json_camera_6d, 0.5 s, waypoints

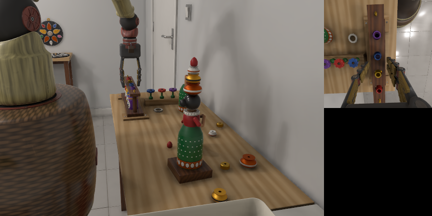R -148 -123 1320, -1 94 33, -98 6 -21, 58. Camera 450, 1 -94 -34
{"arm": {"position": [-0.148, -0.123, 1.320], "rotation": [0.218, 0.330, -0.919, -0.976, 0.060, -0.210], "gripper": 0.058}}

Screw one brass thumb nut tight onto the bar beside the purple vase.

{"arm": {"position": [-0.145, -0.155, 1.305], "rotation": [0.201, 0.335, -0.921, -0.980, 0.054, -0.194], "gripper": 0.058}}
